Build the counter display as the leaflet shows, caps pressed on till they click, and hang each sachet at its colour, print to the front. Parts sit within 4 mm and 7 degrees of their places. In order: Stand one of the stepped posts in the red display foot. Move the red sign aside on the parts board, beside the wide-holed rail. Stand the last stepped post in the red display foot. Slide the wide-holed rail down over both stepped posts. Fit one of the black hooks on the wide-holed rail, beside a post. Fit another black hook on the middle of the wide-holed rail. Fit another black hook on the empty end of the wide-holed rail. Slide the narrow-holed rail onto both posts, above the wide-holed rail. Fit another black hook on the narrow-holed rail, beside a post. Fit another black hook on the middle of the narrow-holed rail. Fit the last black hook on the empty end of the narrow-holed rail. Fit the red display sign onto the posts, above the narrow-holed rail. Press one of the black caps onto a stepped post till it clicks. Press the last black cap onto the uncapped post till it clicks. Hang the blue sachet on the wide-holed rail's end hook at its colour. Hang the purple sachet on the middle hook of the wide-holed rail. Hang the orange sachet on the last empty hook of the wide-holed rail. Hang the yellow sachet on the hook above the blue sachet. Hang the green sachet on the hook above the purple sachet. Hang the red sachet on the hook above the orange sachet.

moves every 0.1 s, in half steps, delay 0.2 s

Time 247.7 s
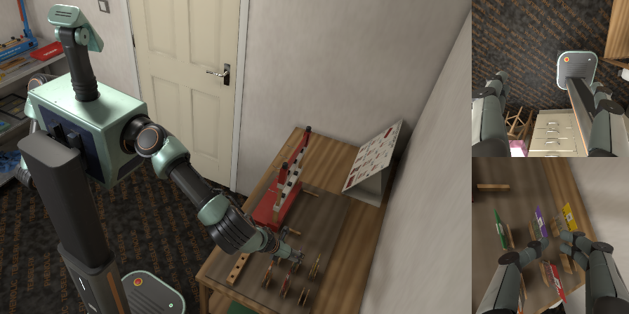C541 R570793446563575522567462436016t500489646i512523646m488523647e506685393 L374784553496600502580504441126t500575645i512426647m488426647e330735488

R497500502
hold
hold
hold
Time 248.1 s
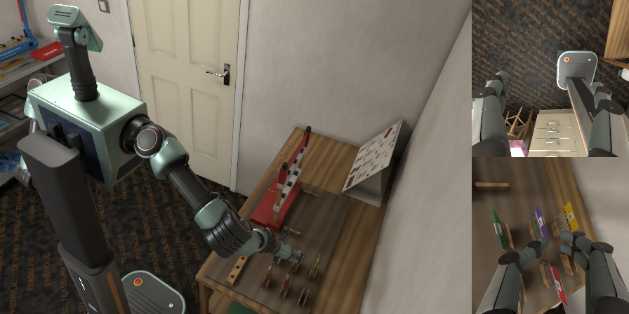C541 R570794446563575522567462436016t500489646i512523646m488523647e504689393 L374784553496600502580504441126t500575645i512426647m488426647e330735488

hold
R505514511499500498500
R512532523
R511540529
R508534525
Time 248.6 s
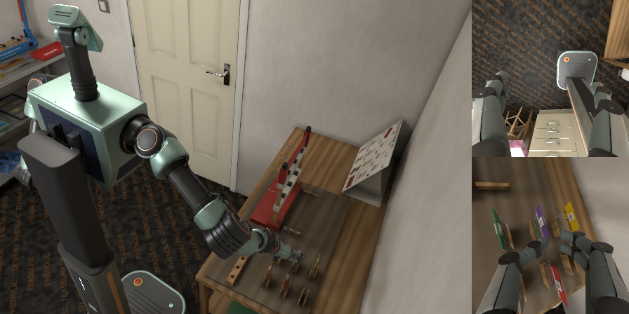C541 R571795447563575521567461437016t500489646i512523646m488523647e502691392 L374784553496600502580504441126t500575645i512426647m488426647e330735488

R506524517
R502514511
R500506504
hold
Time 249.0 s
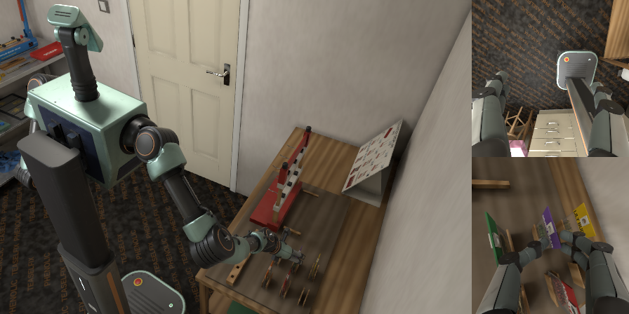C541 R573803452563574521567462436016t500489646i512523646m488523647e494707396 L374784553496600502580504441126t500575645i512426647m488426647e330735488

hold
R497496499
hold
hold
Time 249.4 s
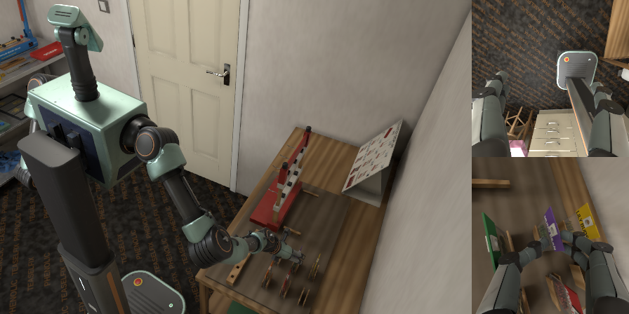C541 R574804452563574521567461437016t500489646i512523646m488523647e493709397 L374784553496600502580504441126t500575645i512426647m488426647e330735488

hold
R499498498497498499500
hold
R497496499
hold
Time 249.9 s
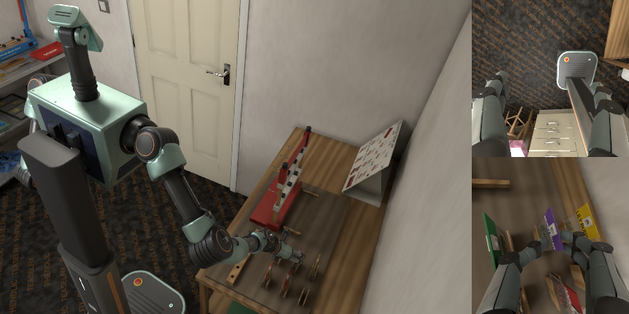C541 R573804452563575521567461437016t500489646i512523646m488523647e493709397 L374784553496600502580504441126t500575645i512426647m488426647e330735488

hold
Rt500510496i500496501m500495500
Rt500512494
Rt500511495m500495500
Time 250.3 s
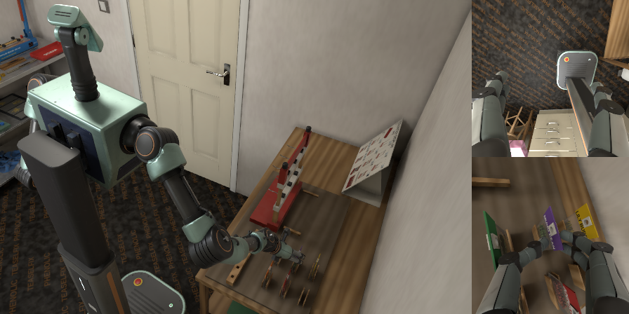C541 R573803452563575521567460438016t500489645i512523646m488523647e494709397 L374784553496600502580504441126t500575645i512426647m488426647e330735488

Rt500506497i500496500m500497500
Rm500498500
Rt500502499
Ri500497499m500498499
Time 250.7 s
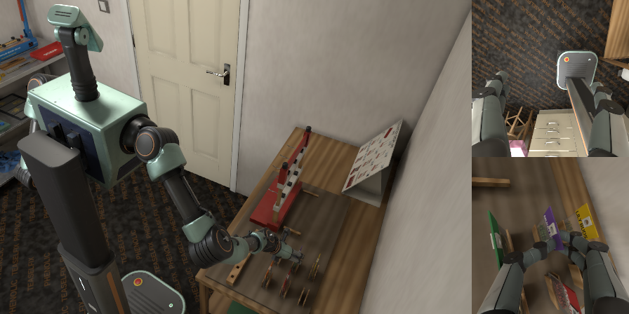C541 R573803452563575521567460438000t500501640i512519647m488518647e494709397 L374784553496600502580504441126t500575645i512426647m488426647e330735488

Rt500503498i500495498m500497499
Ri500494498m500496499
Ri500493498m500496499
Rt500503499m500496499
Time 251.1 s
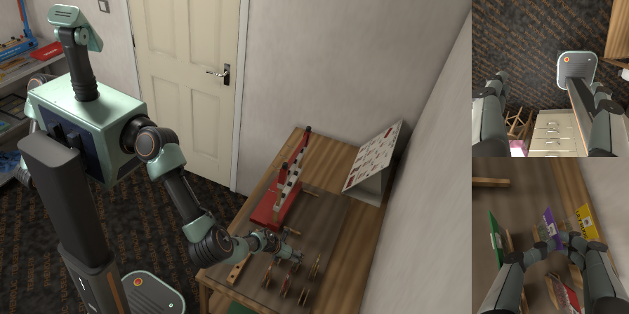C541 R573803452563575521567461438000t500501640i512517647m488517647e494709397 L374784553496600502580504441126t500575645i512426647m488426647e330735488

Rm500496499
R500494500t500504499
R499476498
R497456499
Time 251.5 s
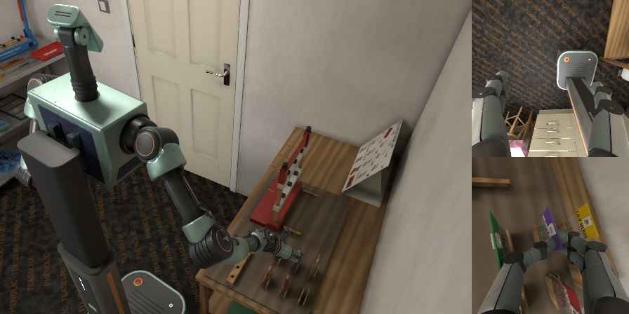C541 R573803452563575521567461438000t500501640i512516646m488516647e494709397 L374784553496600502580504441126t500575645i512426647m488426647e330735488

R498446501
R499450503
R500452507502500499500
R499456517507502496500
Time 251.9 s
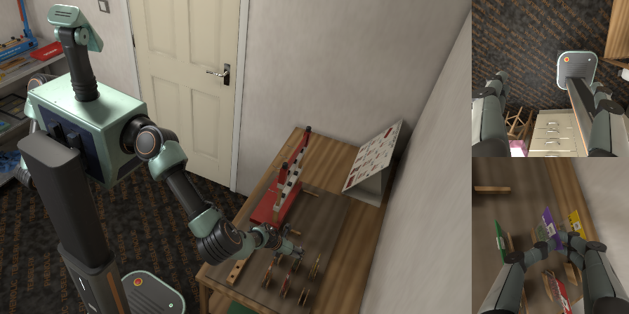C541 R573795452563575521567461438000t500501641i512516647m488516647e499699394 L374784553496600502580504441126t500575645i512426647m488426647e330735488

R498458546517504494500
R497460575530508491500
R483464590535510488500
R461472594533510489500
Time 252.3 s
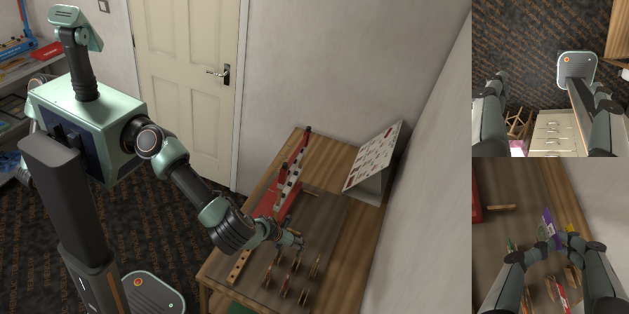C541 R574787458566571526565464433000t500501641i512515646m488516647e507688395 L374784553496600502580504441126t500575645i512426647m488426647e330735488

R432486581526510493500
R413498565517512497500
R398510551508514502500
R393516544502516508500
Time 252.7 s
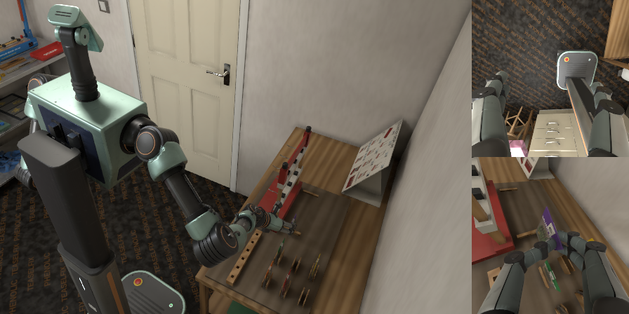C541 R565782476572560534558476422000t500501641i512515646m488516647e496703394 L374784553496600502580504441126t500575645i512426647m488426647e330735488

R397518549499518514500
R411516562499516517500
R428514582497512518500
R447510598496508516500
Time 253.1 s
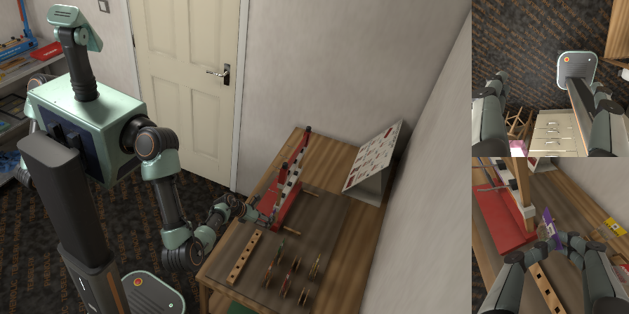C541 R544786486572565526549481415000t500501641i512515646m488516647e474723399 L374783553496600502580504441126t500575645i512426647m488426647e330735488

R468504609497502514500
R486500612497496511500
R502496611495492508500
R516494610491488505500
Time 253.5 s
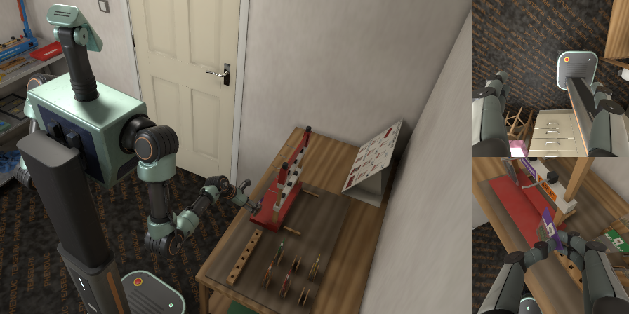C541 R534788507565572522547483413000t500501641i512515646m488516647e456739423 L374784553496600502580504441126t500575645i512426647m488426647e330735488

R528492607487486501500
R539492605486484499500
R550494596483484499500
R557496582482484497500
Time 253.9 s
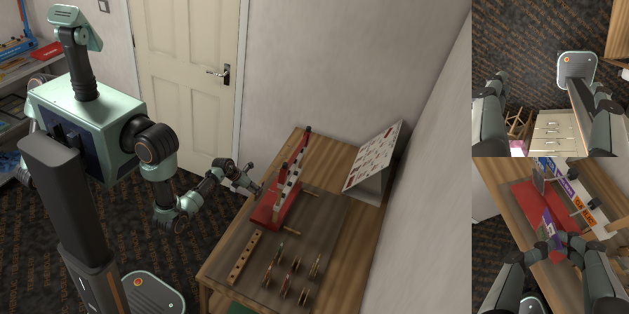C541 R538787530562576521555478419000t500501641i512515646m488516647e457744448 L374784553496600502580504441126t500575645i512426647m488426647e330735488

R556496553485488498500
R547498523490494499500
R532500499
R518500491
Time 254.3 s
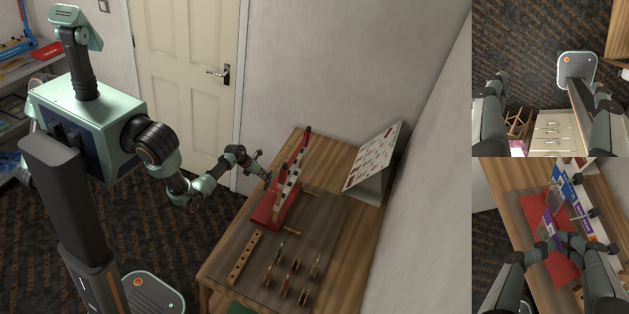C541 R550787545561577518562468428000t500501641i512515646m488516647e468740467 L374784554496600502580504441126t500575645i512426647m488426647e330735488

R508500490
hold
R501498497
hold
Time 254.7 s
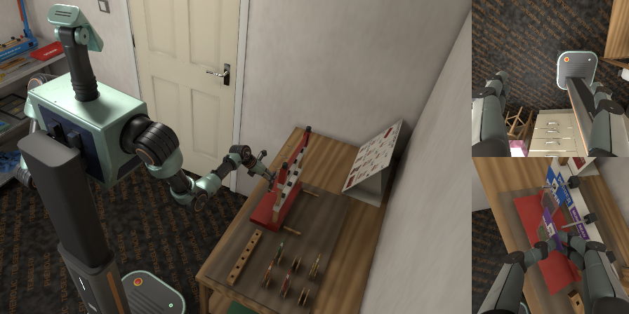C541 R554787544561578518562468428000t500501641i512515646m488516647e472739468 L374784553496600502580504441126t500575645i512426647m488426647e330735488

hold
hold
hold
hold
R504496495
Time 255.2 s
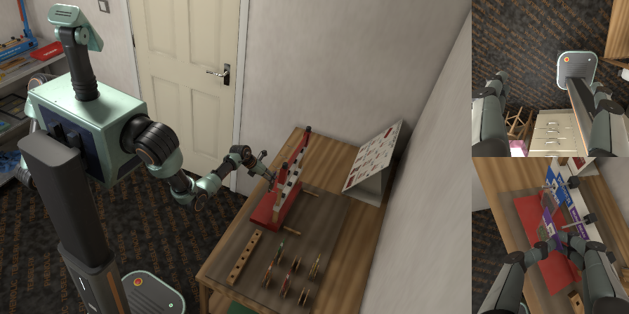C541 R554787544561578518562468428000t500501641i512515646m488516647e473739468 L374784554496600502580504441126t500575645i512426647m488426647e330735488

R509496492
R511498491
R508500490
R508498490
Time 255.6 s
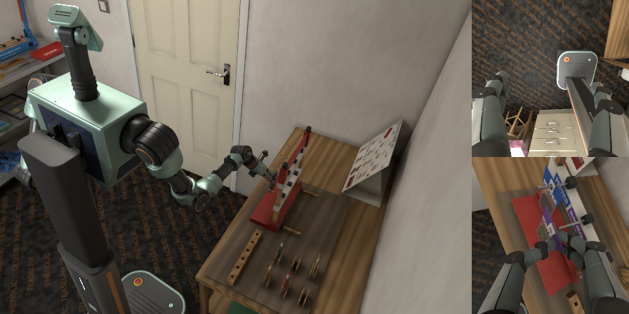C541 R555787543561577517562468428000t500501641i512515646m488516647e474739467 L374784554496600502580504441126t500575645i512426647m488426647e330735488

R509498492
R510500494
R509500492
R506500494
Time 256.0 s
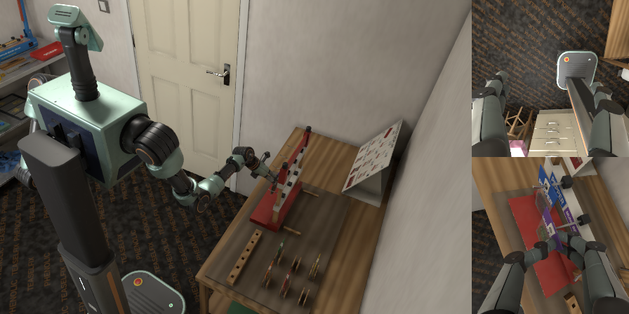C541 R557787541561578517562468428000t500501641i512515646m488516647e475739466 L374784553496600502580504441126t500575645i512426647m488426647e330735488

hold
hold
R499496498
hold
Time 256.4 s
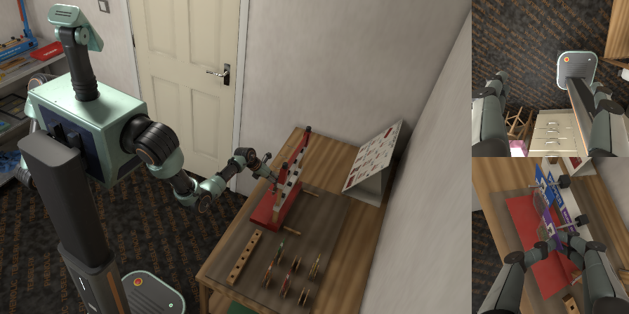C541 R558788541561578518562468428000t500501641i512515646m488516647e476739466 L374784553496600502580504441126t500575645i512426647m488426647e330735488

hold
R503500489498496497500
R507502481496492493500
R515502479496490493500
R523502484496490493500
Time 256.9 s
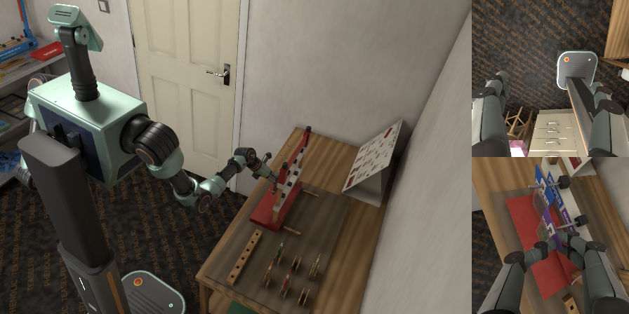C541 R559787540561577518562467429000t500501641i512515646m488516647e476739465 L374784554496600502580504441126t500575645i512426647m488426647e330735488

R520504490
R511504495
hold
hold
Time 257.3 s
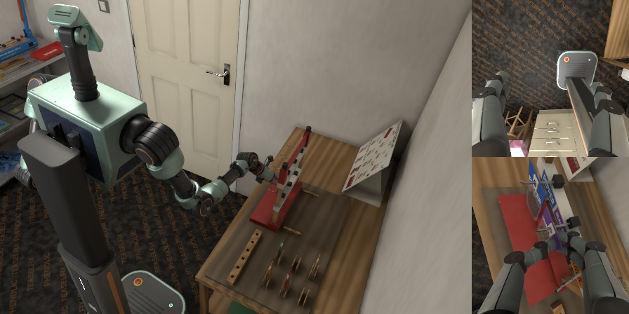C541 R563789537563575519565462434000t500501641i512515646m488516647e478739462 L374784553496600502580504441126t500575645i512426647m488426647e330735488

hold
hold
hold
hold
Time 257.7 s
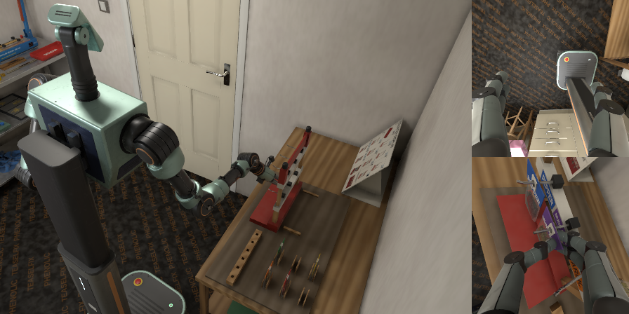C541 R563789537563575519565462434000t500501641i512515646m488516647e479739462 L374784554496600502580504441126t500575645i512426647m488426647e330735488

Rt500490505i500504500m500505500
Rt500489505i500503499m500504499
Rt500489505i500503499
Rt500491503i500505500m500504500
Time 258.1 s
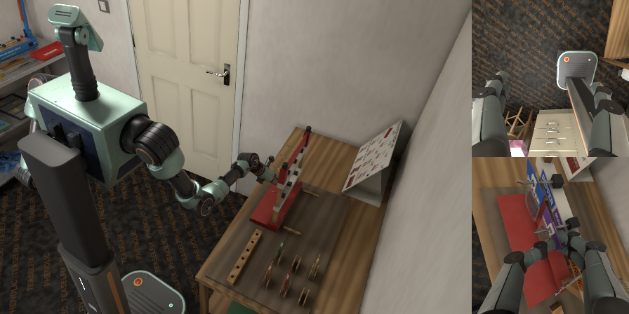C541 R563789537563575519565462434002t500498643i512516646m488518647e479739462 L374784553496600502580504441126t500575645i512426647m488426647e330735488

Rt500496501i500505501
Rt500499500
Rt500501499
hold
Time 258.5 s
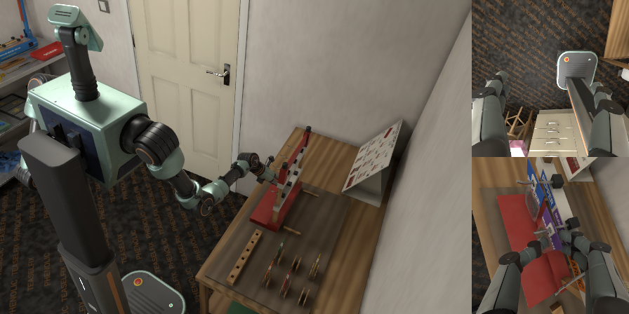C541 R563789537563575519565462434016t500488647i512521646m488522646e479739462 L374784553496600502580504441126t500575645i512426647m488426647e330735488

hold
hold
hold
hold
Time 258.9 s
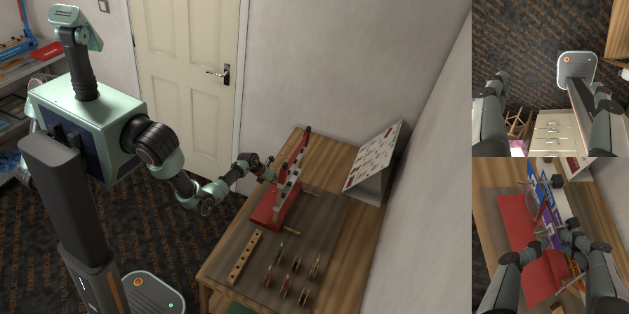C541 R563789537563575519565462434016t500489646i512522647m488522647e479739462 L374784553496600502580504441126t500575645i512426647m488426647e330735488

hold
hold
hold
hold
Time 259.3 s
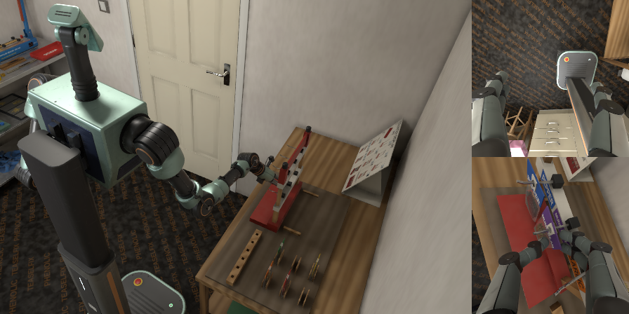C541 R563789537563575519565462434016t500489646i512522647m488522647e479739462 L374784553496600502580504441126t500575645i512426647m488426647e330735488

hold
hold
hold
hold
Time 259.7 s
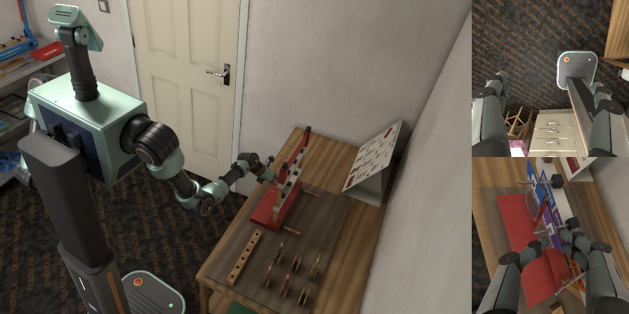C541 R563789537563575519565462434016t500489646i512522647m488522647e479739462 L374784553496600502580504441126t500575645i512426647m488426647e330735488

hold
hold
hold
hold
